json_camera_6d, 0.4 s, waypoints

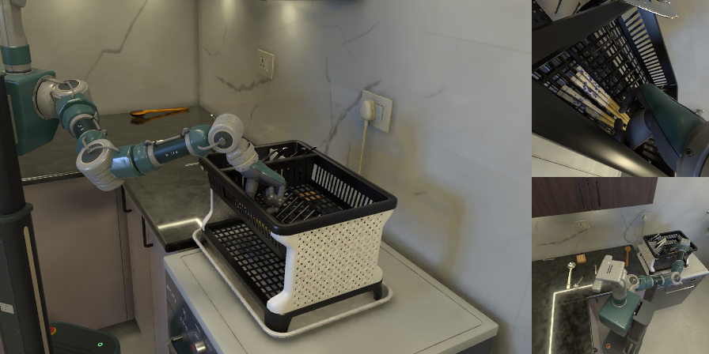R 1 92 1172, 2 100 6, 86 -5 50, 5, tips 18 31 107, 19 58 107, 7 44 63, -10 42 56, -22 42 52. Base. Camera 761, 4 -91 -41
{"arm": {"position": [0.001, 0.092, 1.172], "rotation": [-0.503, -0.043, 0.863, 0.864, -0.051, 0.501], "gripper": 0.005, "thumb": [0.018, 0.031, 0.107], "index": [0.019, 0.058, 0.107], "middle": [0.007, 0.044, 0.063], "ring": [-0.010, 0.042, 0.056], "little": [-0.022, 0.042, 0.052]}, "base": [0.000, 0.000, 0.000]}

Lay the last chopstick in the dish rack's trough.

{"arm": {"position": [0.010, 0.053, 1.158], "rotation": [-0.502, -0.044, 0.863, 0.864, -0.057, 0.500], "gripper": 0.008, "thumb": [0.018, 0.028, 0.107], "index": [0.019, 0.058, 0.107], "middle": [0.007, 0.044, 0.064], "ring": [-0.010, 0.042, 0.057], "little": [-0.022, 0.042, 0.052]}, "base": [0.000, 0.000, -0.002]}
